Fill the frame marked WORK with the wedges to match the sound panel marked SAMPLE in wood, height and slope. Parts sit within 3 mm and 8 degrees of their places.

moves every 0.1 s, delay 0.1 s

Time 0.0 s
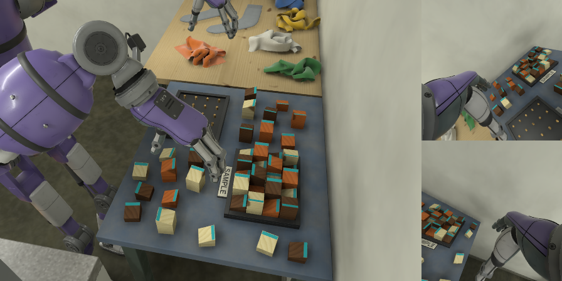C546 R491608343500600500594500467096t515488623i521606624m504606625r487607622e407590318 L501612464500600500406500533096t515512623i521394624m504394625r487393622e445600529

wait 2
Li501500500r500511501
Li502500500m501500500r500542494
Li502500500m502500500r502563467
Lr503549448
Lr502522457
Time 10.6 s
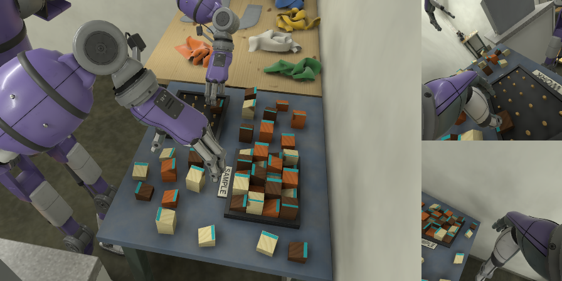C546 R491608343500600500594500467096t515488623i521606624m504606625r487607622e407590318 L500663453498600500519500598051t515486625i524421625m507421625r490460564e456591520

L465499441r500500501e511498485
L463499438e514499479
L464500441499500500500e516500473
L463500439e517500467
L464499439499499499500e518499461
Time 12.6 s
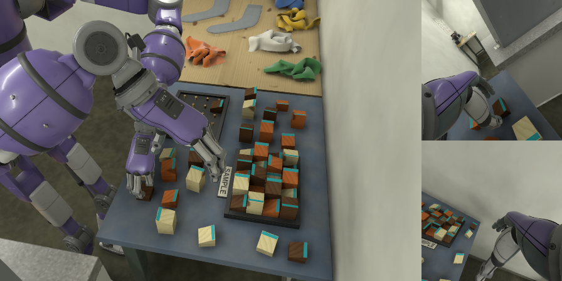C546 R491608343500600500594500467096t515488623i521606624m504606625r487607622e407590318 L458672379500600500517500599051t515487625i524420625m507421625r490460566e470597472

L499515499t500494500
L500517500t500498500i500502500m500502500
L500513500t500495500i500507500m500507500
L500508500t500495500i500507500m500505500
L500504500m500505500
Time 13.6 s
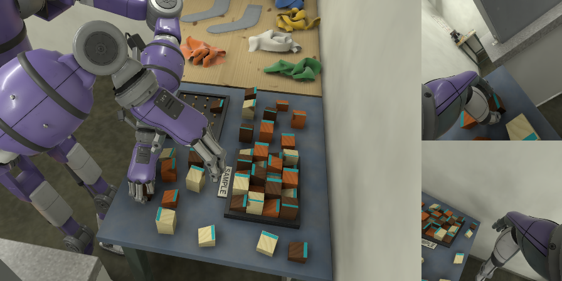C546 R491608343500600500594500467096t515488623i521606624m504606625r487607622e407590318 L457679379500600500516500599033t515477624i524429625m506429625r490459564e469602470

L501486501500499500500i498517495m499516494r500500497
L503470505500495499500t502470490m500515495r500500497
L505457512500489500500t502472491i499516496m500514495r500500497e506477520
L510453523500479500500t502475493i499514497m500513496r500499497
L515459534500469500500t502477493i499513497m500512496r500499497
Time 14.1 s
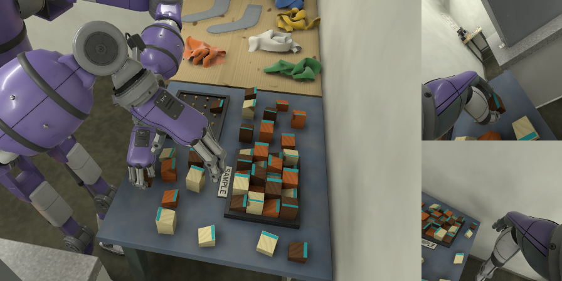C546 R491608343500600500594500467096t515488623i521606624m504606625r487607622e407590318 L459663384500600500499500600033t515477624i524429625m506429625r490459559e471594479

L518474542500461500500t502479494i498512497m500511496
L520488545500457501500t502480495i498511498m499510497r500499498
L520498546500456501500t502481495
L521500546501456500500t502480495r500499499e489508528
L520501546501457500500i499511497r500499499e491505521
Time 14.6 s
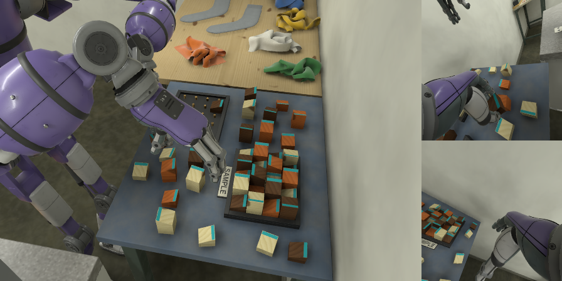C546 R491608343500600500594500467096t515488623i521606624m504606625r487607622e407590318 L469655407500600499431500572033t515477624i523429626m506429625r490458556e466597500

L520501546501457500500e491505517
L520502546501457500500e492506514
L521501547501455500500t502478494i499511497m500510497e494504511
L520503547501456500500e495504509
L520502547501456500500e495503508
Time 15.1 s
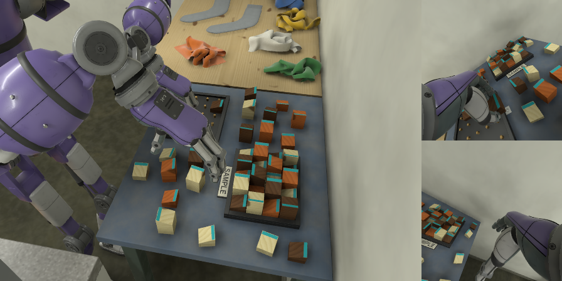C546 R491608343500600500594500467096t515488623i521606624m504606625r487607622e407590318 L480655432500600499400500501033t515477624i523430625m506429625r490457555e461599508

L520501547501456501500t502477493i499512497m500511496e496502507
L519502546501457501500t502476493e496502506
L520502547502456501500i499513497e496502506
L521501547501456501500m499512496e496501505
L519502546501457501500e498495505
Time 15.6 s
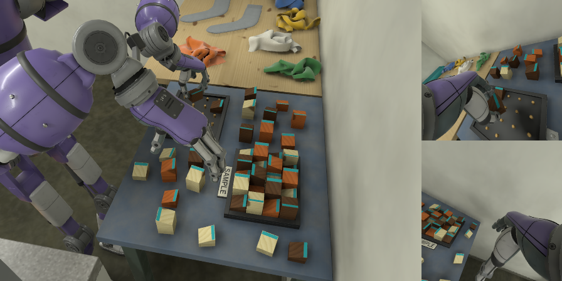C546 R491607343500600500594500467096t515488623i521606624m504606625r487607622e407590318 L490655457500600499430500429033t515477624i524430625m506429625r490457555e458599513

L518502543501459501500e500493504
L516501537501465500500e499495503
L512505529501473500500
L508512517501484500500
L503523508500493500500
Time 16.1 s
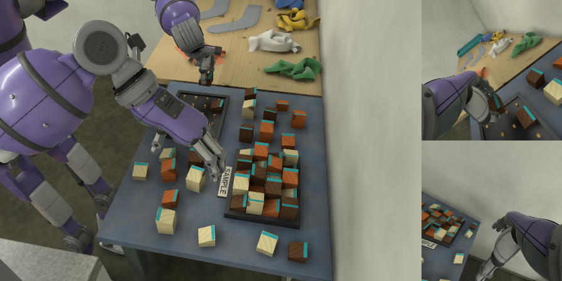C546 R491608343500600500594500467096t515488623i521606624m504606625r487607622e407590318 L497658474500600500479500402033t515477624i524430625m506429625r490457555e458598514

L501531501500498500500
L500533500
L500524500
L500514500
L500506500
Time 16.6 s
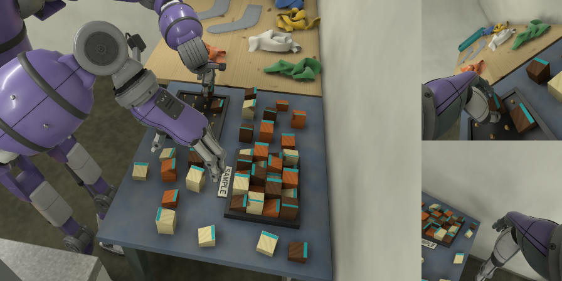C546 R491608343500600500594500467096t515488623i521606624m504606625r487607622e407590318 L498671475500600500481500402033t515477624i524430625m506429625r490457555e457604512

hold
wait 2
L500501500500501499500
L500503500
L499505500
L500505499
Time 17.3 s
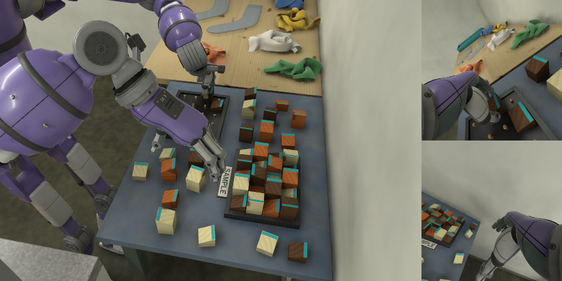C546 R491608343500600500594500467096t515488623i521606624m504606625r487607622e407590318 L498672475501600500480500402033t515477624i524430625m506429625r490457555e457604512

L500506500
L500506500
L500506500
L500506500
L500504500e502499499
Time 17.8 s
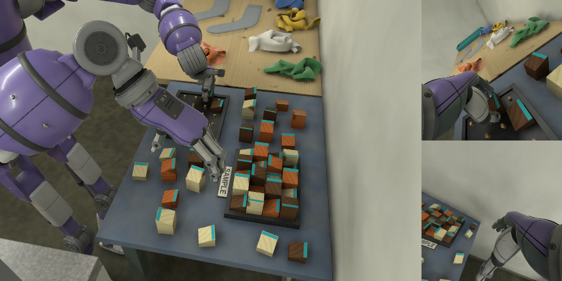C546 R491608343500600500594500467096t515488623i521606624m504606625r487607622e407590318 L498675475501600500480500402033t515477624i524430625m506429625r490457555e457606511

L500502500
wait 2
L500500500t501487497i499507498m500506498
Lt500499500i500501500m500501500
Lt500501500i500499500m500499500
L500499500t500501500i500498500m500498500
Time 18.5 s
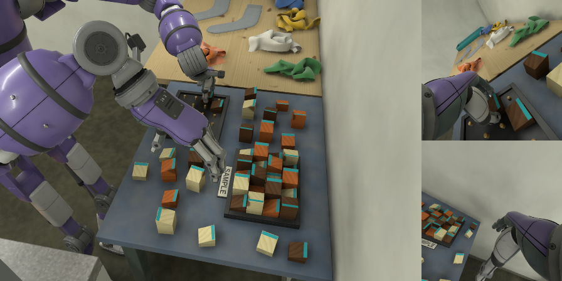C546 R491608343500600500594500467096t515488623i521606624m504606625r487607622e407590318 L498676475501600500480500402036t515479624i524429625m506429625r490457555e457605511

L500496499t500501500i500498500m500498500
L500492500t500502500i500497500m500498500
L500486500t500504500i500497500m500497500
L500481499500501500500t500502500r500501503
L498478494500505500500t500505500i500495500m500495500r500502506
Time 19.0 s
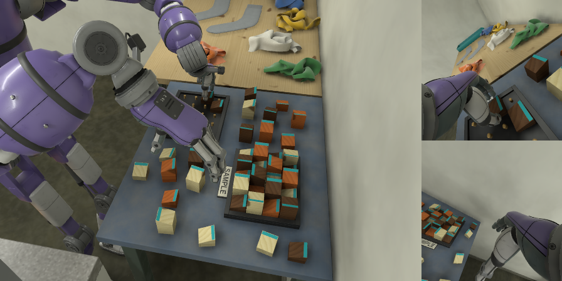C546 R491608343500600500594500467096t515488623i521606624m504606625r487607622e407590318 L498670474501600500479500402043t515483624i524425625m506425625r490457556e457603512

L497478486500510500500r500502508
L494481472501520500500m500497500r500502506
L491487458501530501500r500501504e509495487
L489494448500538501500r500500502e510496483
L489498443500542500500e510499481
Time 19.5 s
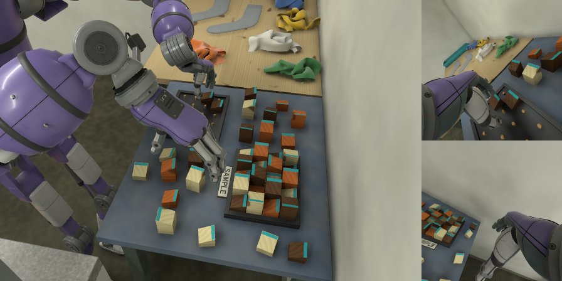C546 R491608343500600500594500467096t515488623i521606624m504606625r487607622e407590318 L494662457501600500440501420051t515486624i524420625m506420625r490460565e461600508

L488500443500542500500r500500501e509501481
L488500443499542500500e509499481
L488500441499543500500e508498481
L488500441500543500500e508497480
L488500442500542501500e507496480
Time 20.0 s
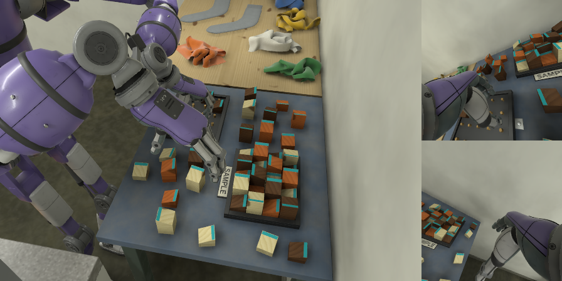C546 R491607343500600500594500467096t515488623i521606624m504606625r487607622e407590318 L488662427501600500401501485051t515486624i524420625m506420625r490460566e466600497

L488501441499543501500e507496480
L488500441499543501500e507495479
L488500442499543500500e507494476
L488500443499542500500e507492474
L488500441499543500500e506491469
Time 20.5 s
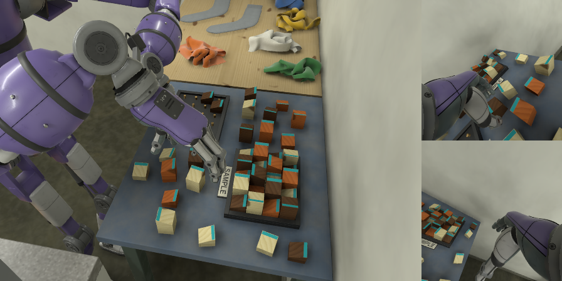C546 R491608343500600500594500467096t515488623i521606624m504606625r487607622e407590318 L482662396500600501419500559051t515486624i524420625m506420625r490460566e470597484

L488500441499543501500e505489463
L489500442499542501500
L490500446499539501500
L491499450499537501500
L493498456499532500500
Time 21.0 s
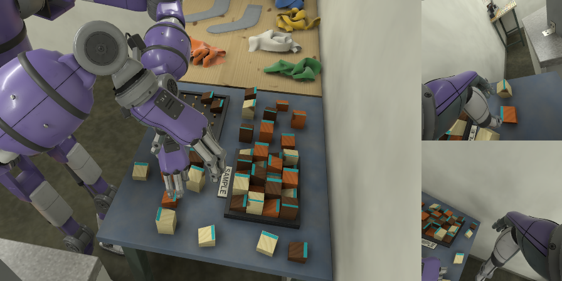C546 R491608343500600500594500467096t515488623i521606624m504606625r487607622e407590318 L476662367500600502481498598051t515486624i524420625m506420625r490460566e471591461

L494498461498526500500
L495500473498519501500
L498501487499510500500
L500504495
L500507499
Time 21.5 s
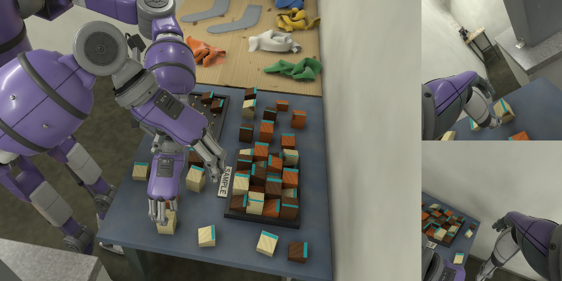C546 R491608343500600500594500467096t515488623i521606624m504606625r487607622e407590318 L475663355500600500510500599051t515486624i524420625m506420625r490460566e467595449

L500507500
L501503500500500500500
L500501500
hold
hold
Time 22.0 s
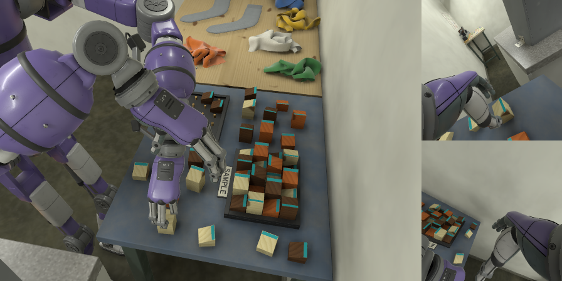C546 R491608343500600500594500467096t515488623i521606624m504606625r487607622e407590318 L474665355500600500510500599051t515486624i524420625m506420625r490460566e467596449

L501503500
L501507500t500499500i500501500
L500513500t500497500m500501500
L499518500t501490499i499505500m500505499r500500499
L500517500t500495500i500505500m500505500r500500501
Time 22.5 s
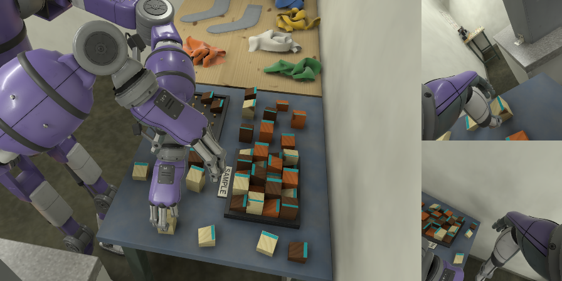C546 R491608343500600500594500467096t515488623i521606624m504606625r487607622e407590318 L474670355500600500510500600046t515483624i524422625m506422625r490460566e466600448

L500511500t500496500i500506500m500510500r500500501
L500506500t500498500i500505500m500504500
Lt500497500i500505500m500505500
Lt500498500i500501500m500502500r500500499
Lt501482496i499508498m500509497r500500497
Lt503467489i498515495m500515494
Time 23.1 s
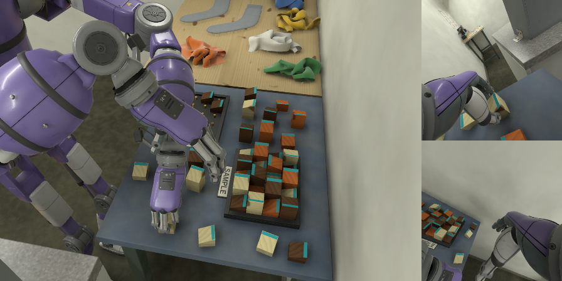C546 R491608343500600500594500467096t515488623i521606624m504606625r487607622e407590318 L474673355500600500510500600036t515480624i524429626m506429625r490460566e465602447

L500496500t504463486i498518495m499518493r500500497
L500490501i498518495m499518493r500500497e504490502
L503476509500497500500t503466487r500500497
L507461520500492500500t503468489i498517495m500517494r500500497
L512459537500487500500t502471491i499516496m500516495r500499497
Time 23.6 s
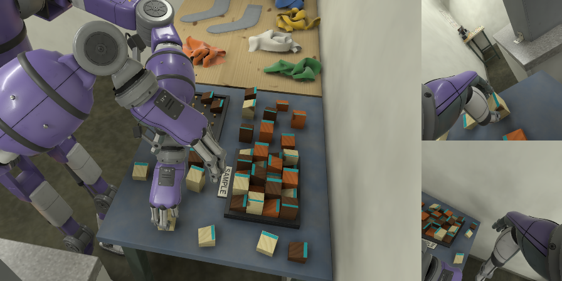C546 R491608343500600500594500467096t515488623i521606624m504606625r487607622e407590318 L475666357500600500507500600032t515477624i523429625m506430625r490460561e469594453

L515468553500482501500t502474492i499514496m499514495r500499497e514466555
L519481564500477501500t502477493i499512497m499513495r500499497
L520492567500476501500t502479494i499511497m499512496r500499498
L520499568501476501500t501481495i499510498m500511497
L520500569501476500500r500499499
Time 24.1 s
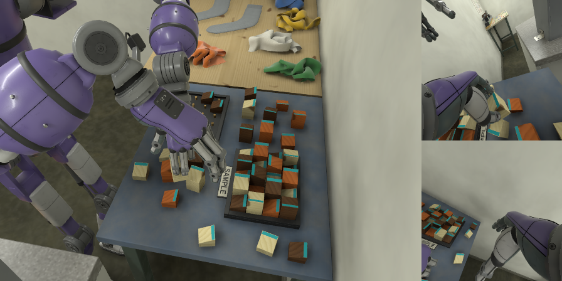C546 R491608343500600500594500467096t515488623i521606624m504606625r487607622e407590318 L484654388500600499470501595033t515478624i524429625m506430625r490458557e471584486

L520500569501476500500t501479495r500499499e485499559
L520501569500475500500t502478494i499511498m499512496e481499556
L521501568500475500500e477499552
L521501570501475501500
L521499569501476500500
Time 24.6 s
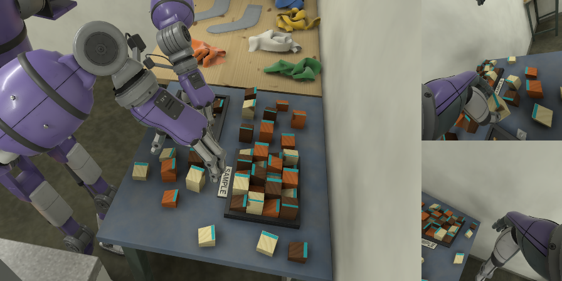C546 R491608343500600500594500467096t515488623i521606624m504606625r487607622e407590318 L494654424501600499431501573033t515478624i524430625m506430625r490457556e460584515

L521501569501475500500
L520501569501475500500
L520500567501476500500
L518500560500479500500e475495523
L515501551500482500500
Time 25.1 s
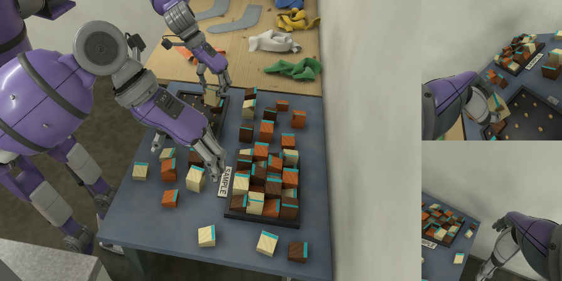C546 R491608343500600500594500467096t515488623i521606624m504606625r487607622e407590318 L504654460500600500407500536033t515478624i524430626m506430625r490457556e444583533

L510505533501488500500
L505514517501494500500t501479494m500511496
L502516505500498500500
L501515501
L500509500
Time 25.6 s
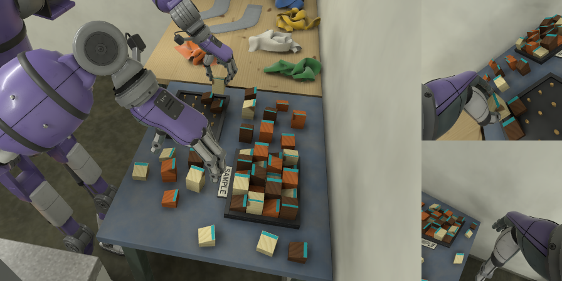C546 R491608343500600500594500467096t515488623i521606624m504606625r487607622e407590318 L508659473500600500402500521033t515478624i524430625m506430625r490457556e441584535

hold
hold
hold
L500501500
L500502500501499500500
L500504500
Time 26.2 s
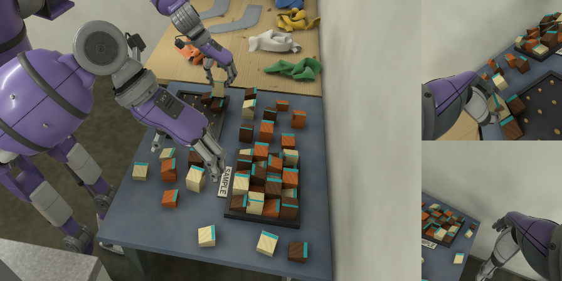C546 R491608343500600500594500467096t515488623i521606624m504606625r487607622e407590318 L507661473500600500402500521033t515478624i524430625m506430625r490457556e442584534

L500505500
L500506500
L500506500
L500506500
L500506500
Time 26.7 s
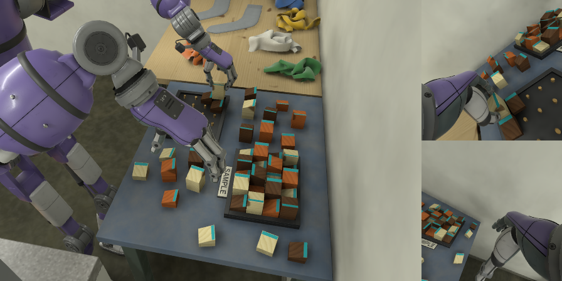C546 R491608343500600500594500467096t515488623i521606624m504606625r487607622e407590318 L508664473500600501402500521033t515478624i524430625m506430625r490457556e443585534

L500506500
L500505500
L500506500
L500506500
L500506500
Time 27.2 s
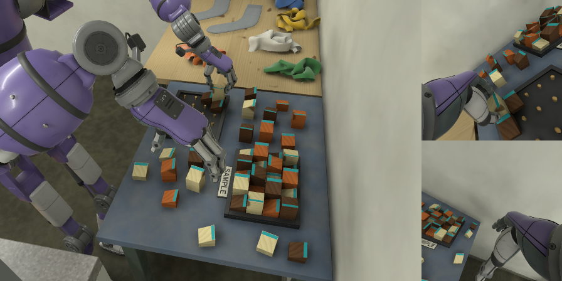C546 R491608343500600500594500467096t515488623i521606624m504606625r487607622e407590318 L508667473500600501402500521033t515478624i524430625m506430625r490457556e443586533

L500506500
L500506500
L499506500t502478494
L499504500
L500502500
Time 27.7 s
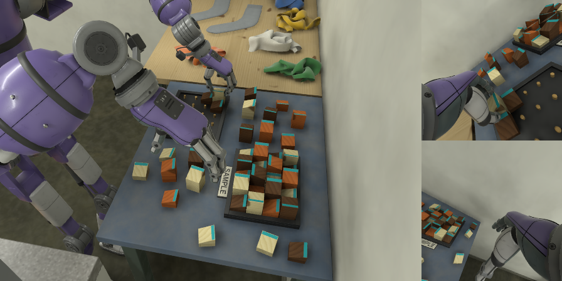C546 R491608343500600500594500467096t515488623i521606624m504606625r487607622e407590318 L508670473500600501402500521033t515478624i524430625m506430625r490457556e444587532

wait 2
L500501500t501489498i499505499m500506498
L500500500t500501500i500501500m500501500
Li500499500m500499500
L500499500t500501500i500498500m500498500
L500496500t500501500i500498500m500498500
L500492500t500502500i500497500m500498500
L500487500t500504500i500496500m500497500
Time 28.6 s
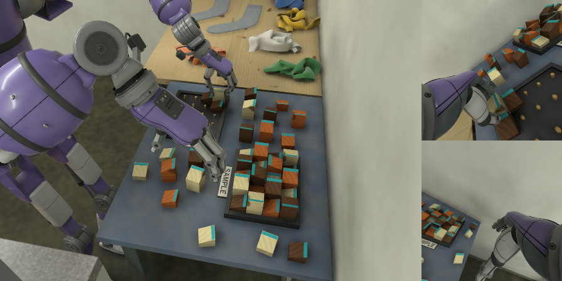C546 R491608343500600500594500467096t515488623i521606624m504606625r487607622e407590318 L508668473500600501402500521039t515481624i524427626m506427625r490457556e444587533

L499484499500501500500t500502500i500497500m500497500
L499482497500502500500t500504500i500495500m500494500r500502505
L497482492500504500500r500503506
L493487478500509500500r500502508e505494497
L488493464500515500500
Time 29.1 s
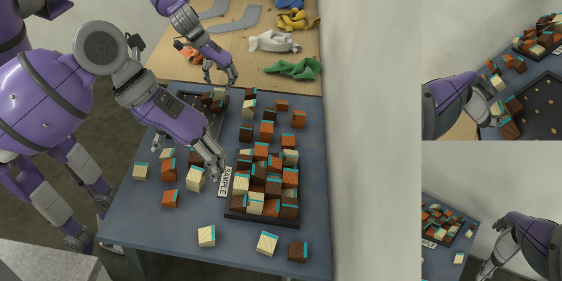C546 R491608343500600500594500467096t515488623i521606624m504606625r487607622e407590318 L506660468501600501404500527050t515486624i524421626m506421625r490460562e443584534

L483497449500522500500r500500504
L480499441500525500500
L478500437500527500500e526501472
L477500435499528501500e528499467
L478500438499527501500e527498465
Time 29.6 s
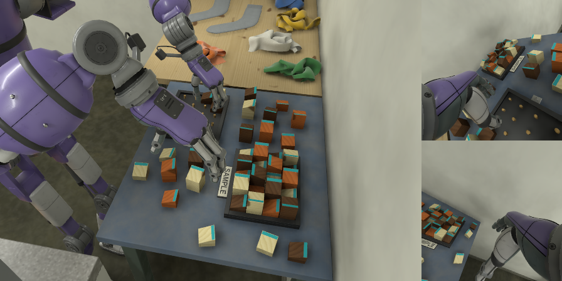C546 R491607343500600500594500467096t515488623i521606624m504606625r487607622e407590318 L496659438501600500425500567051t515486624i524420626m506420625r490460566e455585521

L477501436500528500500e528499458
L478499436500527500500e526497454
L478500436500527500500e524496448
L478500436499528500500e521495444
L479500438499527500500
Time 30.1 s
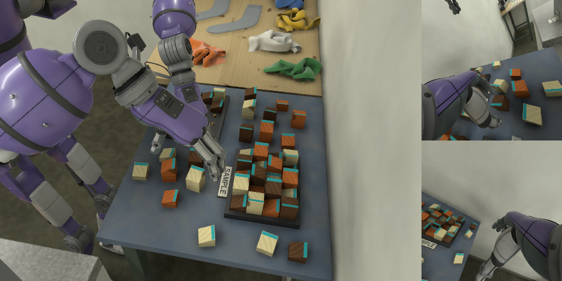C546 R491608343500600500594500467096t515488623i521606624m504606625r487607622e407590318 L485659404501600501468500595051t515486624i524420626m506420625r490460566e469583495

L478499438500527501500
L479500441500525500500
L483506450499521500500
L488515465499516500500
L493523480499510500500
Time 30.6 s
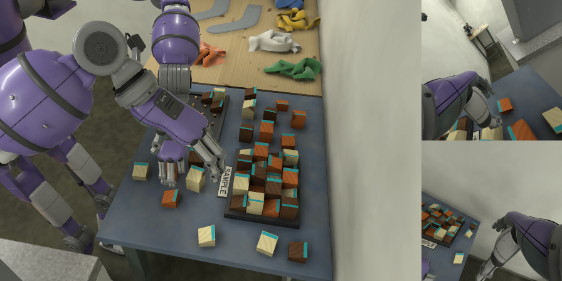C546 R491608343500600500594500467096t515488623i521606624m504606625r487607622e407590318 L475662376500600500509500600051t515486624i524420626m506420625r490460566e472588468

L497526492e496517487
L499522498e497511493
L500513500
L500506501500500500500
hold
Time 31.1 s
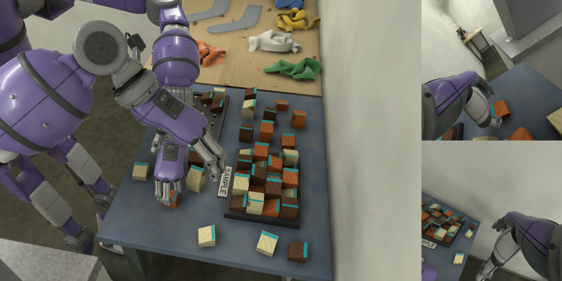C546 R491608343500600500594500467096t515488623i521606624m504606625r487607622e407590318 L475671374500600500512500599051t515486624i524420626m506420625r490460566e471594464

L500500500
hold
L500501500
L500504500500501500500
L500509500t500498500i500502500m500502500
L500514500t500495500i500503500m500503500
L500516500t500498500
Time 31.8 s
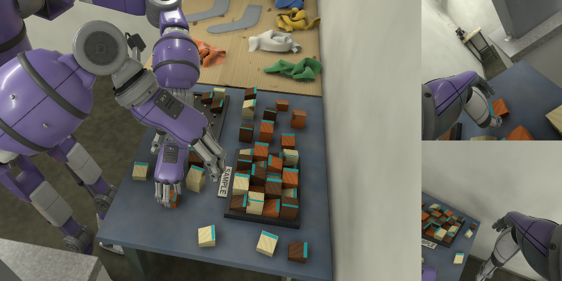C546 R491608343500600500594500467096t515488623i521606624m504606625r487607622e407590318 L475674374500600500513500599049t515485624i524421626m506421625r490460566e470596464

L500514500t500494500i500506500m500505500
L501509500t500496500m500505500
Lt500496500i500506500m500505500
Lt500497500i500505500m500505500
L500500500t500499500i500502500m500501500
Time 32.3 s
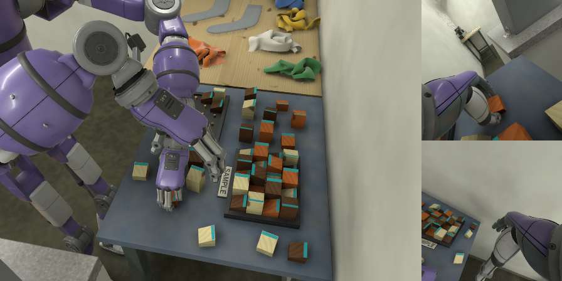C546 R491608343500600500594500467096t515488623i521606624m504606625r487607622e407590318 L475679374500600500513500599037t515480624i524428626m506428626r490460566e469599463

Lt501483496i499508498m500507497r500500498
Lt503468490i498515495m499513494r500500497
L500495500t504464487i498517494m499516493r500500497
L500488500500501500500t504467488i498516495m499515494r500500497
L501472503500502500500t504466488i498518495m500516495r500500497e506482507
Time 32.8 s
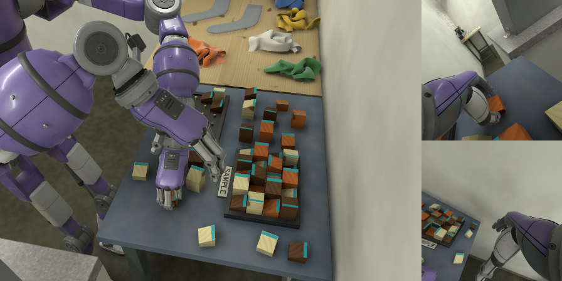C546 R491608343500600500594500467096t515488623i521606624m504606625r487607622e407590318 L475677374500600500513500599032t515477624i523430625m506430624r490460562e470598464

L501460509500505500500t503468489i498517495r500500497e507476514
L502458523500514500500t503470490i499517496m500515495r500499497e505482525
L504463538500524500500t502473491i499515496m499513495r500499497e503491533
L506478552501533501500t502476493i499513497m499512496e500502535
L507490561501539501500t502478494i498512497m500511496r500499498e498508532
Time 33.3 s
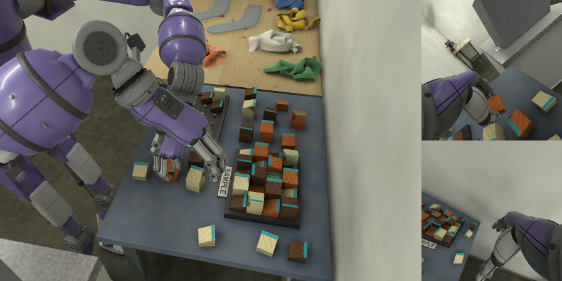C546 R491608343500600500594500467096t515488623i521606624m504606625r487607622e407590318 L476658389501600500544499590033t515477624i524430625m506430625r490459558e472591478

L507498564500541501500t502480495i498511497m500510497e496507526
L507500566500543501500t501481495m500509497r500499499e496503521
L507500565500542501500i499510498r500499499e497499516
L507502565501542501500t502479495i499511498e498497514
L507502565501542501500t502477494i499512497m499511497e498496514
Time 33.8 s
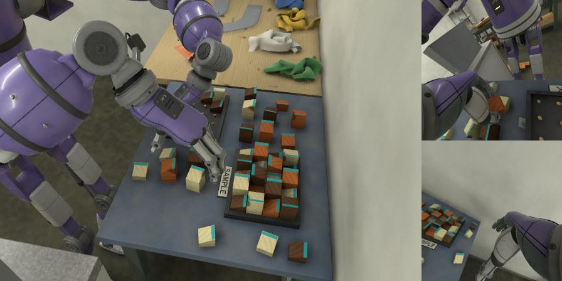C546 R491608343500600500594500467096t515488623i521606624m504606625r487607622e407590318 L479658423501600499594500535033t515478624i524430626m507430625r490457556e470592490

L507503561502539501500e498496514
L506509550501532500500e497499511
L504518539501525500500e497504507
L502526523501515500500e498509501
L501531511502507500500e500513495
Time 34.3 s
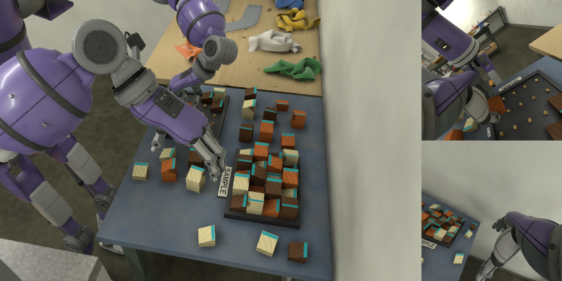C546 R491608343500600500594500467096t515488623i521606624m504606625r487607622e407590318 L482664446500600499599500484033t515478624i524430625m506430625r490457556e468592495

L500524503501503500500t502478494i499511497m500510496
L500512500
L500505500
L500502500
Lt502477494i498512497
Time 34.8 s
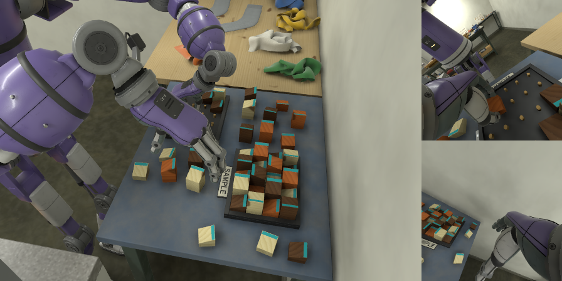C546 R491608343500600500594500467096t515488623i521606624m504606625r487607622e407590318 L482671447500600500598500482033t515478624i524430625m506430625r490457556e468596493

hold
hold
L500501500
L500503500
L500505500
L500505500
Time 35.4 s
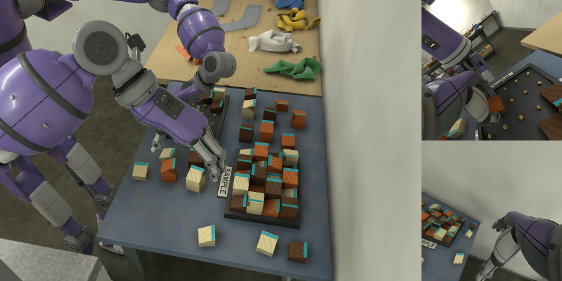C546 R491608343500600500594500467096t515488623i521606624m504606625r487607622e407590318 L482673447500600500598500482033t515478624i524430625m506430625r490457556e468596493

L500506500
L500506500
L500506500
L500506500
L500505500
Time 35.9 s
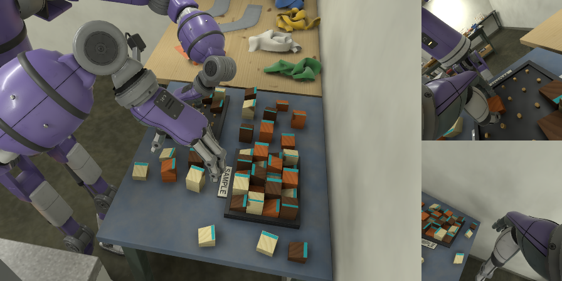C546 R491608343500600500594500467096t515488623i521606624m504606625r487607622e407590318 L482676447500600500598500482033t515478624i524430625m506430625r490457556e468598492

hold
Lt502476494m500511497
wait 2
L500500500501500500500t501486497i499507498m499506498
L500499500t500499500i500501500m500501500
Lt500501500i500499500m500499500
